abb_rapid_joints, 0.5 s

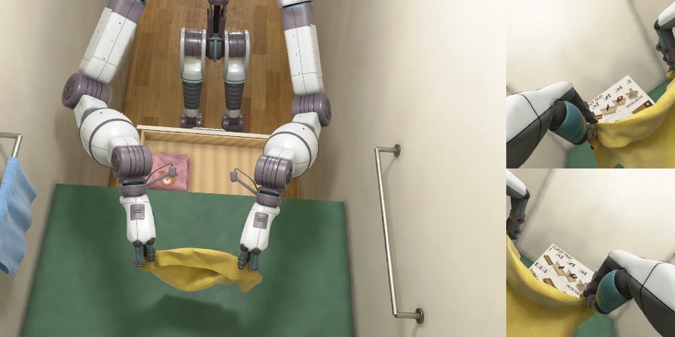R joints 53 28 -29 93 20 -64 27, 881 -205 1167, 43 3 -90, 90 6 43, 0, tips 16 45 153, 30 58 153, 6 66 156. L joints 56 13 -28 86 17 -64 18, 905 50 1168, 42 -10 -90, -88 20 -43, 0, tips 22 -47 153, 32 -64 156, 5 -60 154. Torso joints 569. Base. Camera 1246 -87 2385, -45 13 -88, 6 99 11
T_ROB_R: MoveAbsJ [53.3,28.2,-28.9,93.4,20.1,-64.3,26.9], vmax, fine, tool0;
T_ROB_R: g_MoveTo 0.0;
T_ROB_R: Set_thumb [16.0,45.4,153.5];
T_ROB_R: Set_index [29.9,58.3,153.4];
T_ROB_R: Set_middle [5.7,65.7,155.6];
T_ROB_L: MoveAbsJ [55.9,13.1,-28.4,86.2,16.9,-64.0,18.1], vmax, fine, tool0;
T_ROB_L: g_MoveTo 0.0;
T_ROB_L: Set_thumb [22.3,-47.5,153.3];
T_ROB_L: Set_index [31.6,-64.3,155.5];
T_ROB_L: Set_middle [5.0,-59.8,153.7];
Set_torso [569.2];
Set_base [0.0,0.0,0.0];

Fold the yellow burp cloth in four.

T_ROB_R: Set_thumb [24.2,75.2,142.1];
T_ROB_R: Set_index [28.1,44.3,147.0];
T_ROB_R: Set_middle [6.6,54.5,149.9];
T_ROB_L: g_MoveTo 0.5;
T_ROB_L: Set_thumb [24.0,-74.0,143.0];
T_ROB_L: Set_index [28.7,-43.8,146.1];
T_ROB_L: Set_middle [6.3,-52.7,149.9];
